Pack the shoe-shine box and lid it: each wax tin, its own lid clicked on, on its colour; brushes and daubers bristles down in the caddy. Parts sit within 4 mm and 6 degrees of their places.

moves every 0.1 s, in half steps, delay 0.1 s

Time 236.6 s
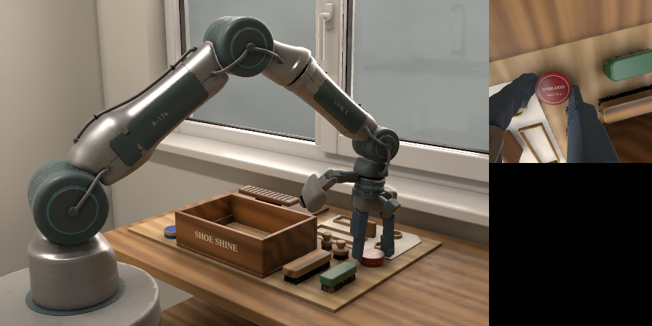C515 R560641562489599496405488472056e495522533

R498522500
hold
R498520500
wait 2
R496496499
R496468499
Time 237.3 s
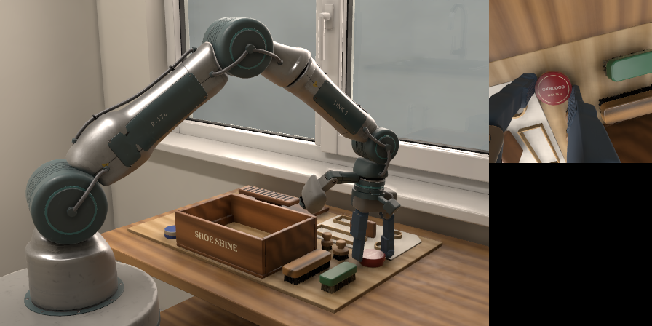C515 R560642562489599496405488472056e496522533

R491428502
R483394504502500498500
R462388514504500501500
R443402524
R422430536503500503500
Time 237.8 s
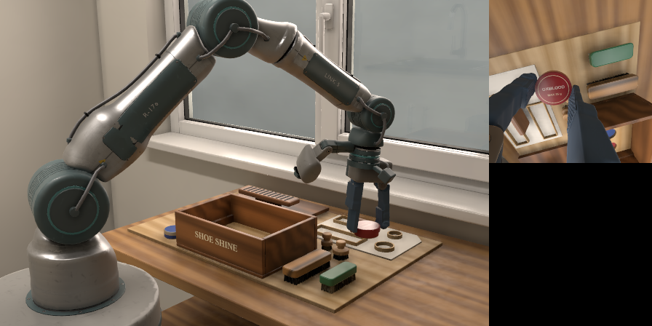C515 R554621565488599498405488472056e485510531

R405454543504498501500
R396478547504500501500
R393490550503500503500
R392498549503500503500
R393498548503500503500
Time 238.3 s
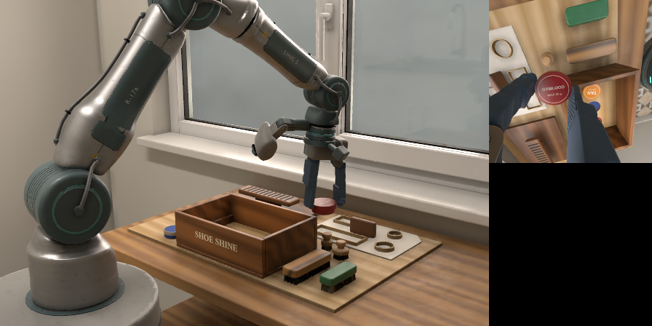C515 R529615576487599500405488471056e469499532

R393498550503500503500
R393498550503500503500
R393500548503500503500
R393498548506500501500
R393498548
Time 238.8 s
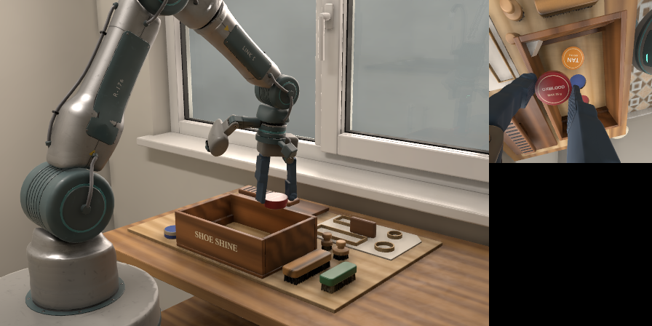C515 R503615588487599503405488471056e456493534

R393500548503500503500
R395510548503500503500
R402524546505500503500
R425548535
R452564522505500503500
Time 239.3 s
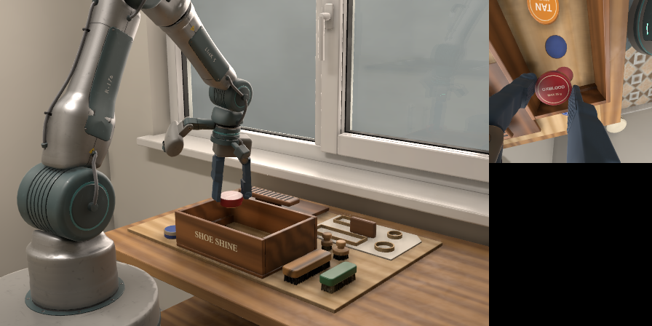C515 R479620600486599505405488471056e447492538

R477562511
R491546502
R498522500
hold
hold
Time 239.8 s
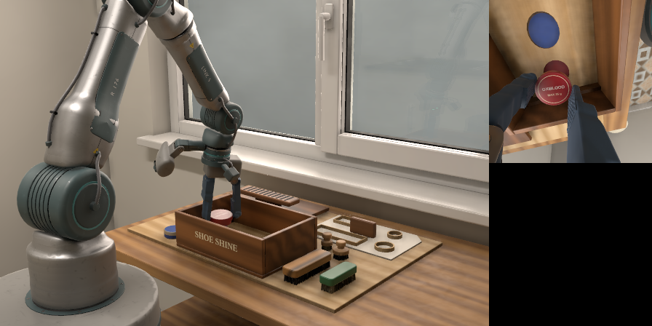C515 R476630601485599507405487470056e450495544

hold
R500498498
hold
R503498497
R503498495
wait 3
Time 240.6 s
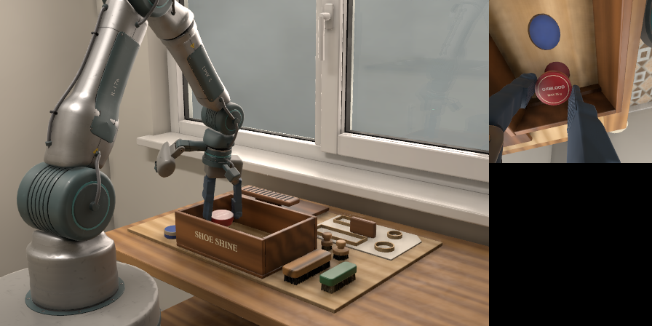C515 R476630601485599507405487470056e450495543

R499510496
R499522494
R502528492
R501524494
R501518494500500498500
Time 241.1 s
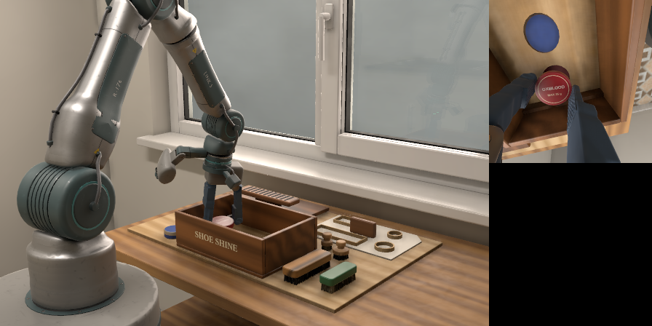C515 R476635600485599507405487470056e452497546

R499512494
R502506492
R500502490498500500500
R500504492488500497500
R498508498479500493500
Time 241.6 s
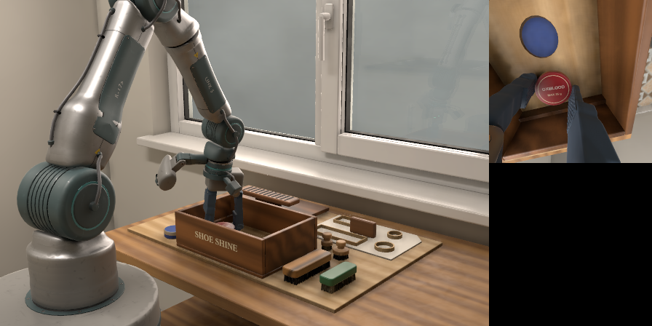C515 R477638598486599504405488471056e453498547

R500510502481500494500
R500508502
R500504498
R500502498500500500500
hold
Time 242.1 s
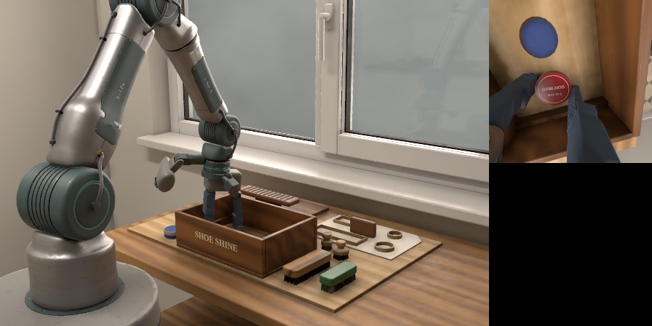C515 R477639599489599496405488472056e452500551

hold
R500498498
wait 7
R498498498500500500512
hold
hold
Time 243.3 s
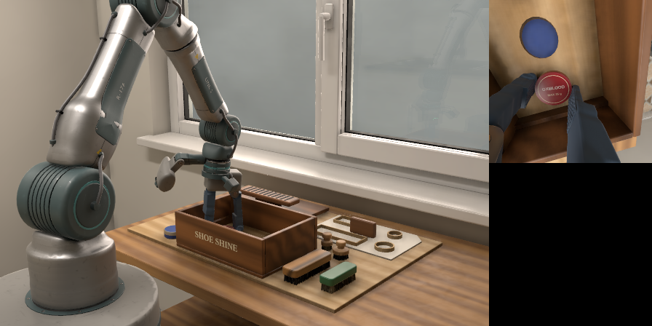C515 R477639599488599496405488472066e452500551

hold
hold
R498496498
R495494497
R495478497
R497456497500502500500
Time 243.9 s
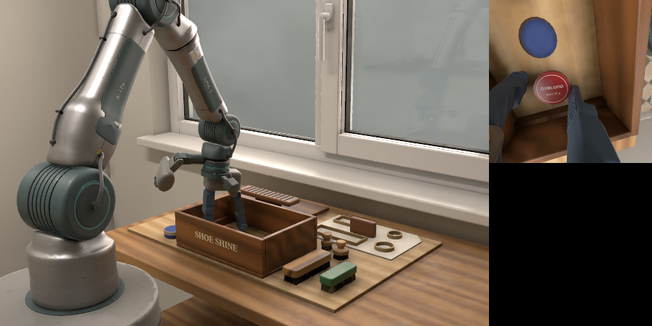C515 R476638599488599495405488472069e452499550

R498428500500504500500
R498404500500508500500
R489394512500510500500
R476398530502512500500
R458422554500512500500
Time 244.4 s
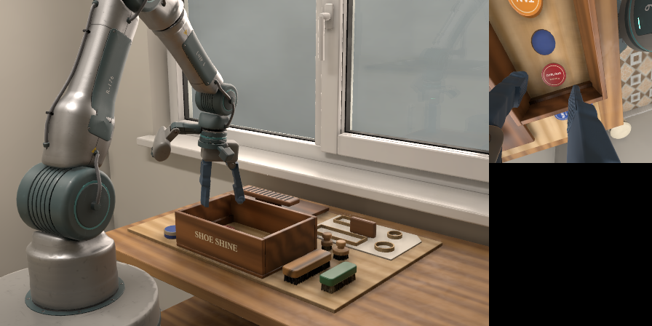C515 R474616601488599497403488478069e444492539

R442452574500512500500
R435488584500512500500
R432516587500512500500
R441546575500512500500
R454574561502512500500
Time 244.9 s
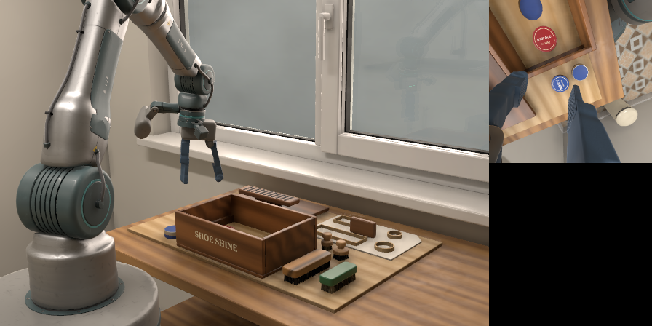C515 R459614621489599497401489489069e439495549

R472590539502512500500
R486592518502510500500
R496578504504508502500
R500558498504506502500
R502532498
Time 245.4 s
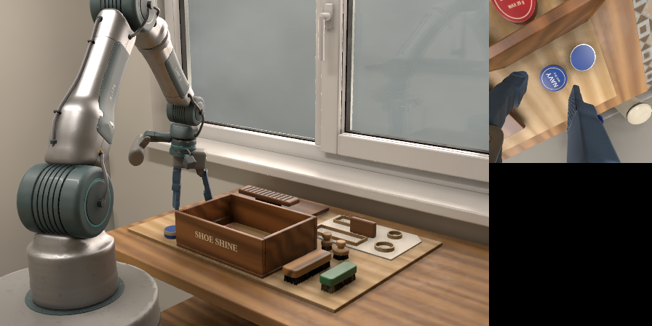C515 R455635627489599499401489497069e441504562

R498514498
R500502498
hold
hold
R500512496
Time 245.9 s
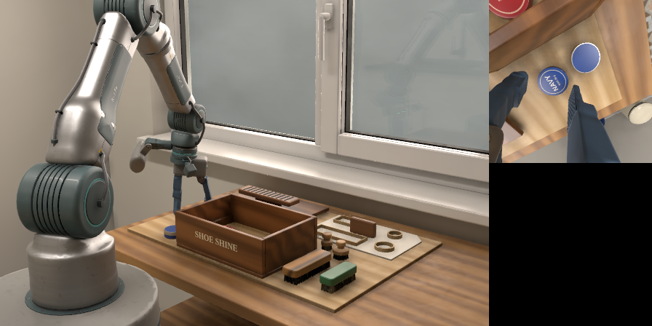C515 R455637627489599499401489497069e441505563

R502528496
R502536496
R502530498500500498460
R502516498500500498460
R502504498500500500460
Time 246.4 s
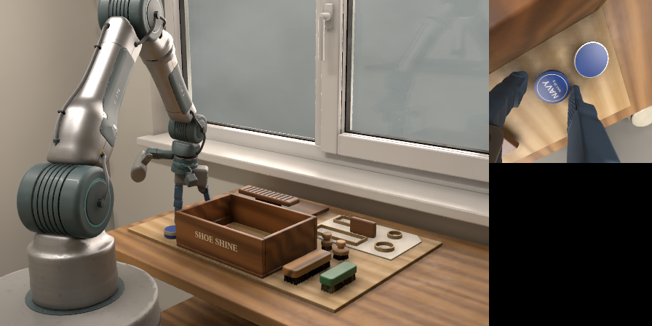C515 R456644626489599499401489497066e443508566

R504498500500500500460
R502498498500500500490
R500498498500500500490
R500498498500500500490
R500498498
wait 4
R500476498500498502500
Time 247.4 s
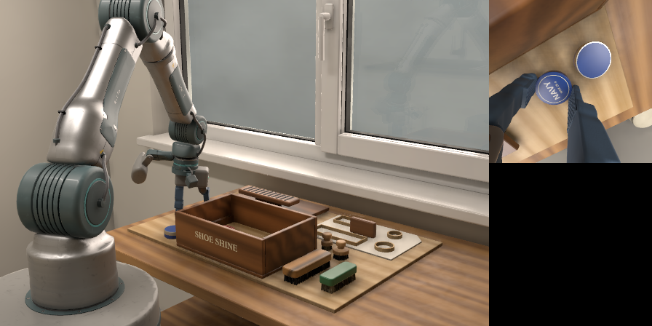C515 R456644626490599499401489497056e443508566

R498454496498494502500
R494442490494482500500
R486452484490470498500
R476466476488462498500
R468478469488460497500
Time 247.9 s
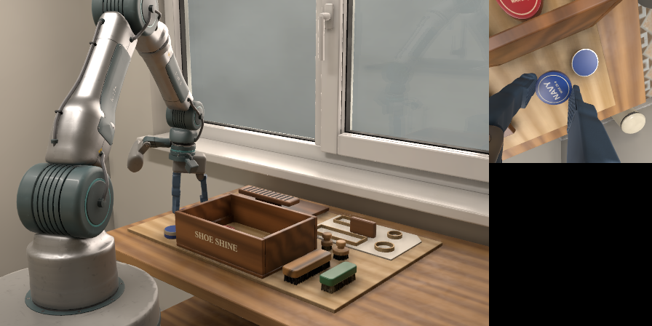C515 R454634624491599492403489480056e440504562

R459490462486460496500
R456496460487462495500
R458498460489466495500
R466496466491472497500
R479498478495482498500
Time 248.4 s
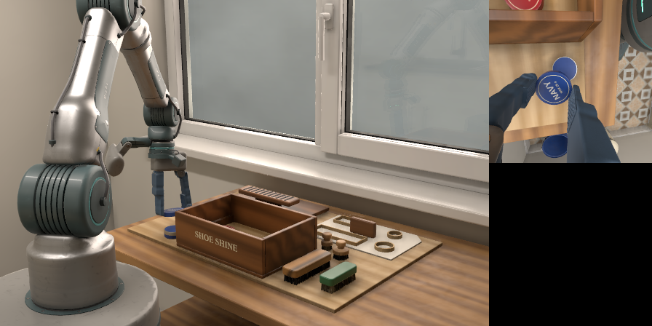C515 R444633615499598480413490452056e432502561

hold
hold
hold
R507506488
R512516477
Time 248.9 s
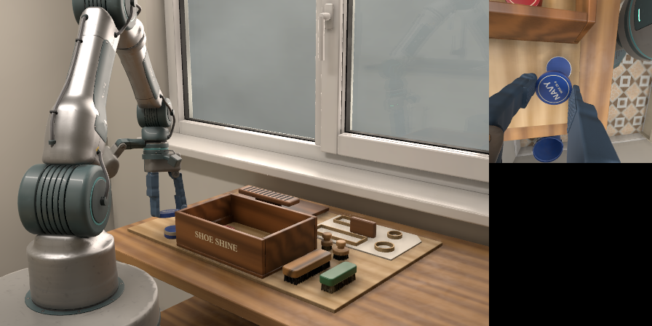C515 R443633614500598479414489449056e431502561

R516520470
R513518475
R509514482
R506512489
R506508489
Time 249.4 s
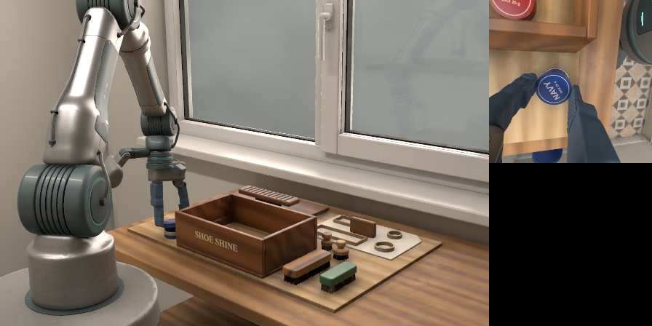C515 R446638609500598479414489449056e433502561

R507502488502500501500
R506500489508500506500
R504500493515500510500
R502502496520500513500
R499502497521500511500
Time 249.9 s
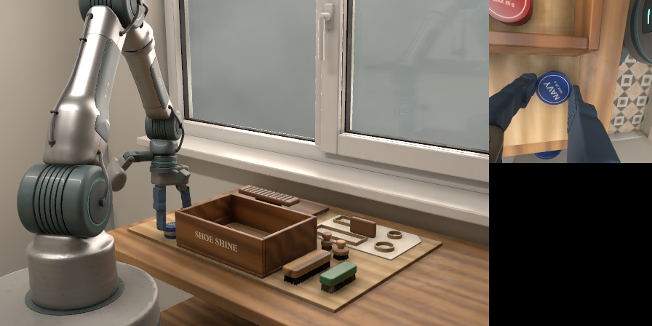C515 R447639608494599487415488448056e436500558

R499506497514502508500
R499510497
R500512500
R501512498
R501516498
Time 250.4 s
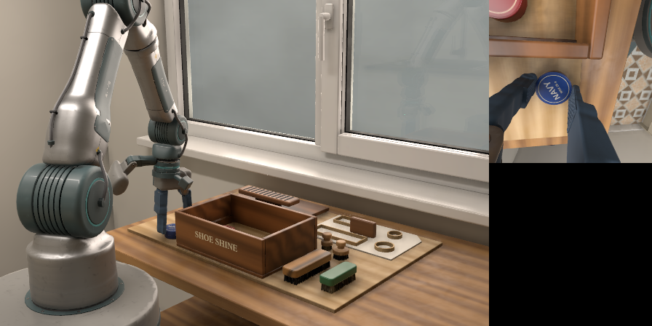C515 R447641608491599494415490448056e437500557

R501522498
hold
hold
R499496497
R499470497
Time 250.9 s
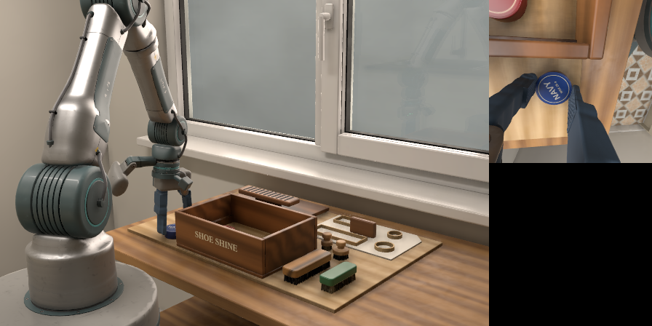C515 R447641608491599494415489448056e437500557

R499432497501506503500
R500398496504512502500
R504384493504518502500
R515388492504520502500
R538404484504524502500
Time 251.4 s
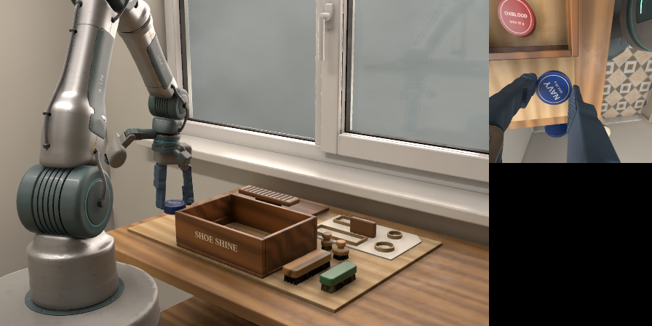C515 R448619607489599497410489457056e434491541

R562424473506528502500
R582462465506528502500
R593496460506526502500
R598526459504522501500
R597536457504518499500
